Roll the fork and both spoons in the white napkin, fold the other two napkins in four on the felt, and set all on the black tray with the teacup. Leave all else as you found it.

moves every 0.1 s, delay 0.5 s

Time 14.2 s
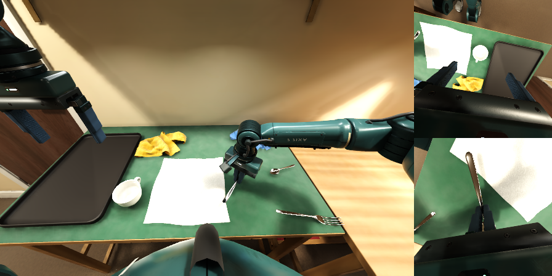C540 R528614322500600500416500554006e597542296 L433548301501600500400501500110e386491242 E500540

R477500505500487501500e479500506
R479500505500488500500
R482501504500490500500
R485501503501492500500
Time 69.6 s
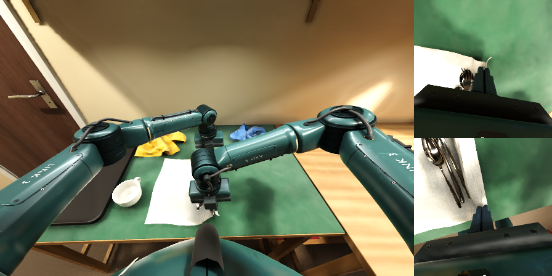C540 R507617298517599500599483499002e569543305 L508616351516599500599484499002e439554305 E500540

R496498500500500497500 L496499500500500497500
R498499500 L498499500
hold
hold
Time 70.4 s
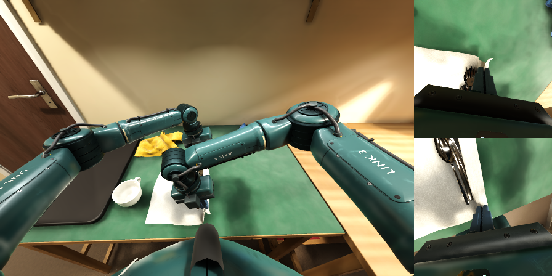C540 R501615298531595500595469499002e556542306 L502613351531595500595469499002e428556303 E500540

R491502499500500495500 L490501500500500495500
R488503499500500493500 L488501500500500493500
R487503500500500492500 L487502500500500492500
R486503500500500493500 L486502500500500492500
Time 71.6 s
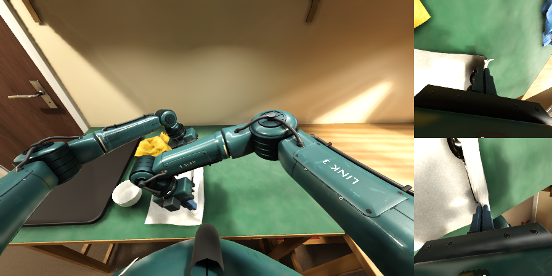C540 R491618298550587500587450500002e533546301 L492614351550587500587450500002e413563296 E500540

hold
R499502500500500501500 L498501500500500501500
R497503500500500502500 L496502500500500502500
R497503500500501502500 L494503501500500502500e499495502
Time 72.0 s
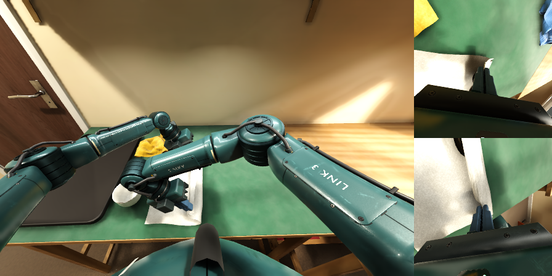C540 R489618298553585500585447500002e530547300 L490614351553585500585447499002e412563295 E500540

R497503500500501502510 L494503501500500502510
R498502500500500502508 L497502500500500501508
hold
R500500500
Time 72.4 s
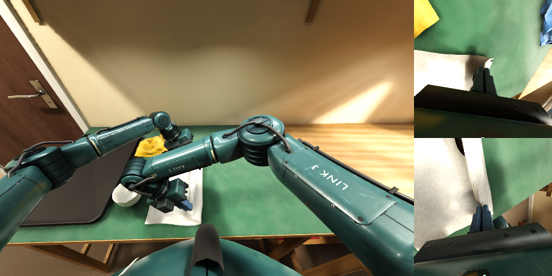C540 R488619298552585500585448500002e530547300 L489615351552586500586448500002e412563295 E500540

hold
hold
R500500500500500500510 L500500500500500500510
hold
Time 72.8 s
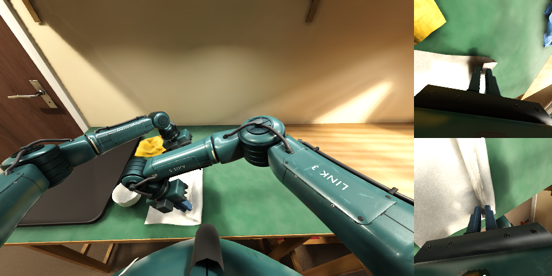C540 R487620298550587500587450499010e531547300 L488616352550586500586450499010e411562295 E500540

hold
hold
hold
R498500500500500501500 L498500500500500501500
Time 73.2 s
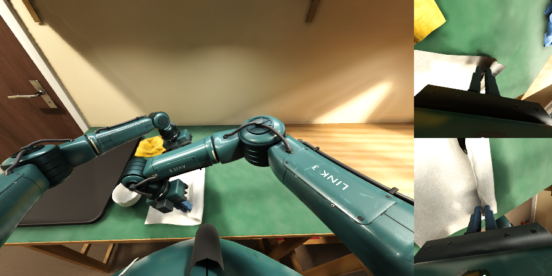C540 R487620298550587500587450499015e531547300 L488616352550586500586450499011e411562295 E500540

R496501500500500502500 L496501500500500503500
R493501500500500504500 L493501500500500505500
R491500500500500506500 L490501500500500506500
R489500500500500507500 L488501500500500507500
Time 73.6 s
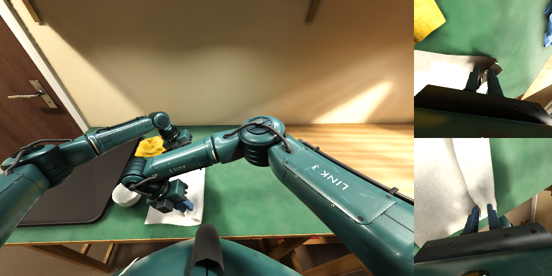C540 R487620298550587500587450499020e531547300 L488616352550586500586450499020e411562295 E500540

R486500500500500508500 L487502500500500508500
R486501499500500509500 L485502500500500509500
R486501500500500509500 L485501501500500509500
R486501500500500508500 L486500501500500508500
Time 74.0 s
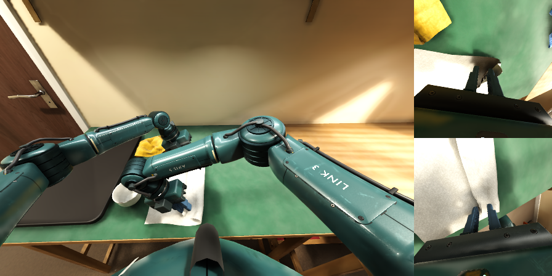C540 R485620298545589500589455499020e531547300 L485616351545590500590455499020e411560295 E500540

R487500500500500508500 L487500500500500508500
R488498500500500508500 L487499500500500508500
R488497500500500509505 L488498500500500508505
R488496499500500509500 L489497499500500509500
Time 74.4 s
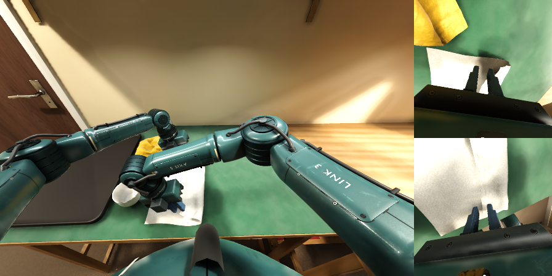C540 R478620298533594500594467499020e532547300 L479617352533594500594467499020e411558296 E500540

R488494499500500508500 L488496498500500509500
R488493499500500508500 L488495499500500508500
R489493499500500507505 L489496499500500507505
R492494500500500505500 L493497499499500506500
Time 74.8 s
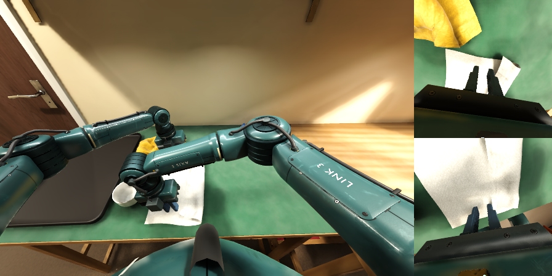C540 R473619298521598500598479500020e534548301 L473617352521598500598479499024e411555296 E500540

R495496500500500504500 L495498500500500504500
L497499500
hold
hold
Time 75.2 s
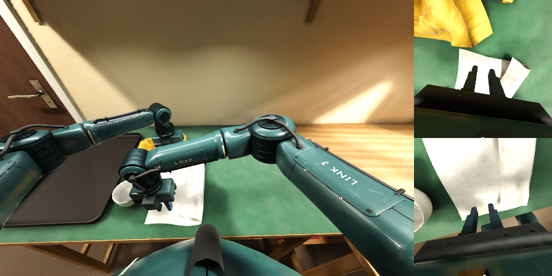C540 R468617298509600500600491500030e536547302 L468615351509600500600491499030e411553297 E500540

R500500500
hold
R498502500500500501500 L498502500
R496504500 L496504500499500501500
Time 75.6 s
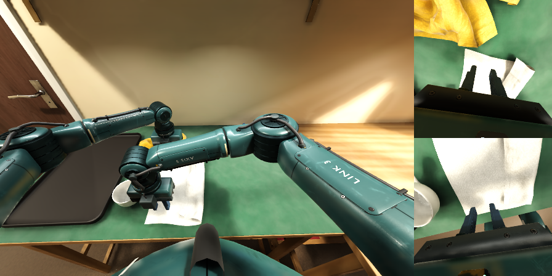C540 R466616298505600500600495500030e537547302 L467614351505600500600495499030e411552297 E500540

R493506501500500501500 L493508499499500502500
R490508501500500502500 L492510499500500502500
R489509500500500503500 L491511500500500502500
R489510500500500503507 L491511500500500503507e498501498
R491510501 L492511500e499501499
R494509501500500501500 L494510500e499502499
